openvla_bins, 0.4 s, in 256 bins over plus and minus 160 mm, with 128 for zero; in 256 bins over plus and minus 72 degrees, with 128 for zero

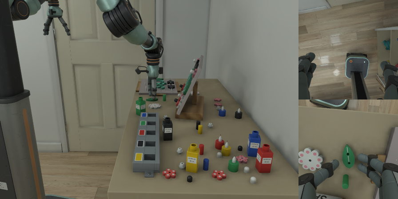R 19 -24 1238, 1 94 33, -10 -33 94, 37, tips 0 -27 145, 12 27 146, -12 27 147. L -542 -392 1520, 0 94 33, 97 8 -23, 126, tips 0 75 145, 12 -74 147, -12 -74 147. Base. Camera 420, 0 -94 -33

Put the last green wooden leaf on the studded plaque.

128 138 132 128 129 128 74 128 128 128 128 128 128 128 128 128 128 128 128 128 128 128 255 128 128 128 128 128 128 128 128 128 128 128 128
